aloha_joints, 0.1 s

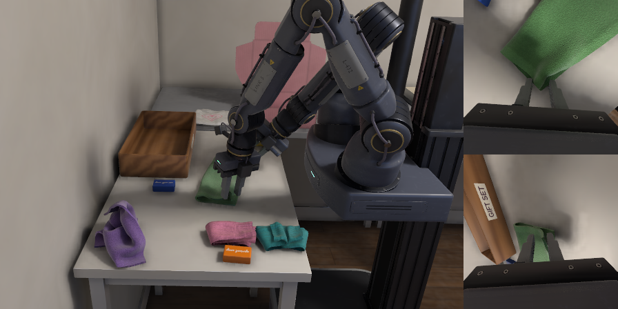R joints -88 75 -47 142 9 -19 154, 350 -83 807, 64 -14 -76, -74 15 -65, 22. L joints -10 37 -4 121 -38 19 -17, 407 133 804, 13 -11 -99, -85 -53 -5, 30. Torso joints 480. Base. Camera 440 1113 1371, -3 -91 -42, -100 2 3
[-0.182, 0.653, -0.071, 2.116, -0.657, 0.340, -0.295, 0.27, -1.540, 1.301, -0.821, 2.470, 0.151, -0.339, 2.691, 0.20, 0.480, 0.000, 0.000, 0.000]

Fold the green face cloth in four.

[-0.167, 0.571, -0.037, 2.124, -0.615, 0.414, -0.306, 0.30, -1.562, 1.156, -0.852, 2.481, 0.136, -0.212, 2.544, 0.25, 0.481, 0.000, 0.000, 0.000]
